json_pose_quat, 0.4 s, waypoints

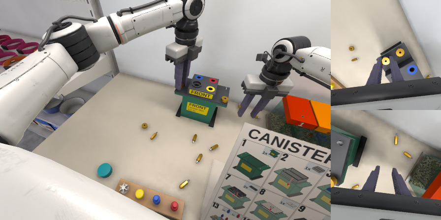R 601 -128 78, 0 0 -100, 28 -96 0, 39. L 575 147 158, 0 0 -100, 92 -39 0, 22. Base. Head 23 49. Camera 142 30 509, 61 26 -75, 39 -92 0
{"right": {"position": [0.601, -0.128, 0.078], "rotation": [0.001, 0.990, 0.141, 0.000], "gripper": 0.039}, "left": {"position": [0.575, 0.147, 0.158], "rotation": [0.001, -0.833, -0.553, 0.001], "gripper": 0.022}, "base": [0.000, 0.000, 0.000], "head": [0.400, 0.849]}

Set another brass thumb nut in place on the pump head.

{"right": {"position": [0.601, -0.128, 0.079]}, "left": {"position": [0.575, 0.148, 0.157], "rotation": [0.002, -0.985, -0.174, 0.001], "gripper": 0.000}}
